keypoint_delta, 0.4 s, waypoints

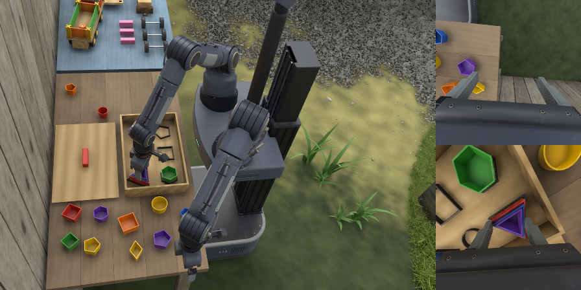R -90 1380 913, 0 100 0, -32 0 -95, 59. L 87 1237 509, 0 100 0, 19 0 -98, 110. Base. Camera 1439, 11 79 61, 99 -14 0

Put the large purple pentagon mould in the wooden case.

R499470543 L477533542502500528495500470 B500500500
